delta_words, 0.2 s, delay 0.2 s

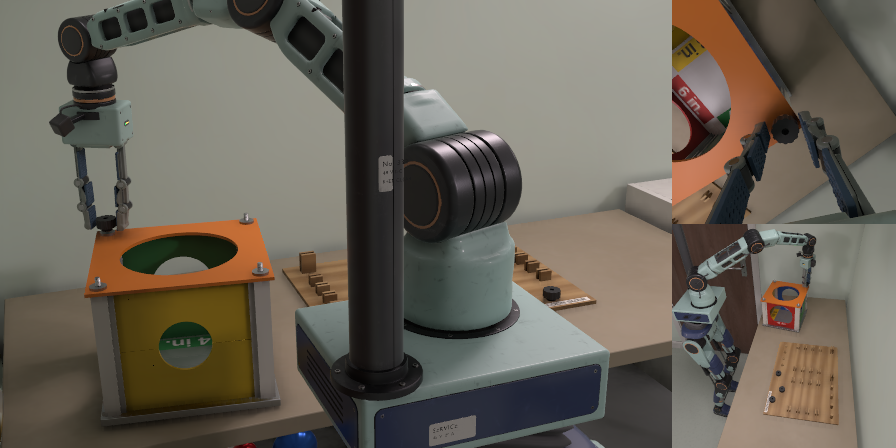R -379 454 1349, -2 100 1, -99 -2 14, 40. Base. Camera 696, -1 33 94, 100 2 0

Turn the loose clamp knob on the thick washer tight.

R left 1 tipaway 1 ccw 51 tipright 1 close 40 B500500500
